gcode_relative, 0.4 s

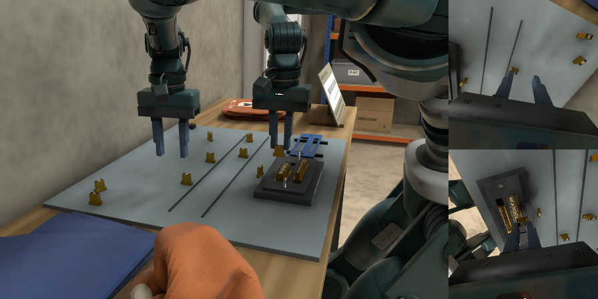R 262 35 92, -1 0 -100, 100 0 -1, 16. L 457 146 91, 0 -1 -100, 99 13 0, 39. Base. Camera 99 794 355, 33 -88 -34, -94 -35 -1

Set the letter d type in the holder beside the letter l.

T1 G91 G1 X-12.4 Y-16.1 Z-29.1 A0.0 B-0.3 C0.0 S11.3
T2 G91 G1 X64.7 Y77.2 Z-0.9
